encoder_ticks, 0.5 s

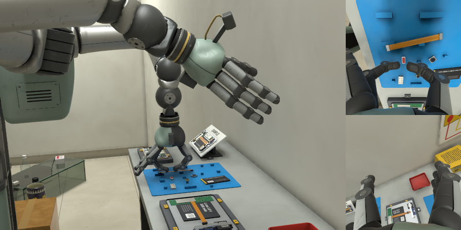R joints 75 126 -63 143 -39 -12 -130, 441 -486 1189, 86 -9 -50, -29 -90 -33, 126, tips 0 -75 145, 23 74 147, 0 74 147, -23 74 147. L joints 94 8 -111 108 -70 -2 -2, 403 -10 876, 0 1 -100, 98 -19 0, 12, tips 0 15 129, 23 -103 129, 0 -14 131, -23 -102 129. Torso joints 756. Base. Camera 82 -1180 1298, 27 94 -20, 96 -28 -4
2902,3479,1335,3672,1606,1916,568,126,0,-75,145,23,74,147,0,74,147,-23,74,147,3121,2133,790,3276,1248,2026,2029,12,0,15,129,23,-103,129,0,-14,131,-23,-102,129,756,0,0,2048

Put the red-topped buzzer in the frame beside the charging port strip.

2902,3479,1334,3672,1607,1916,567,126,0,-75,145,23,74,147,0,74,147,-23,74,147,3109,2146,798,3278,1248,2020,2086,12,0,16,128,23,-103,129,0,-14,131,-23,-102,129,756,0,0,2048
